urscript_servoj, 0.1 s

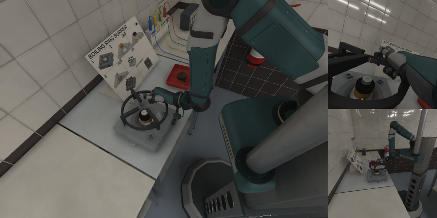R joints -62 52 135 -78 27, 270 451 133, 4 64 -77, 70 54 48, 0, tips 64 96 80, 22 39 69, 5 42 61. Torso joints 776. Base. Camera -167 387 705, 58 0 -81, -4 -100 -3
servoj([-1.0773, 0.9054, 2.3607, -1.3611, 0.4639])
rq_move(255)
set_thumb([0.064, 0.096, 0.080])
set_index([0.022, 0.039, 0.069])
set_middle([0.005, 0.042, 0.061])
set_torso([0.776])
set_base([0.000, 0.000, 0.0000])

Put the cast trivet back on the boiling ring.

servoj([-1.0826, 0.8945, 2.3716, -1.3584, 0.4788])
set_index([0.023, 0.041, 0.060])
set_middle([0.005, 0.046, 0.054])
set_base([-0.004, 0.000, -0.0083])
